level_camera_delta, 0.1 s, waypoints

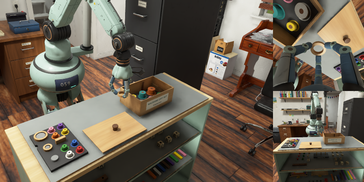R -34 571 922, 1 100 -1, -55 0 -83, 39, tips 0 -29 146, 24 13 146, -24 13 146. Base. Camera 1506, 3 52 85, 100 -6 0

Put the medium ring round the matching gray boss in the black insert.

R500500499500500500485t500509497i489493496m512493495 B500499500
